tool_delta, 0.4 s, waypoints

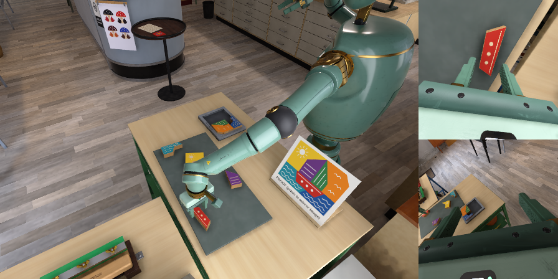R 353 369 1275, -87 50 -6, 0 12 99, 110. L -47 794 455, -1 100 1, -79 0 -62, 47. Base. Camera 849, -1 70 72, 100 1 0

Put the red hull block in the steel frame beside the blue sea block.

R500500500 L500500520 B500500500
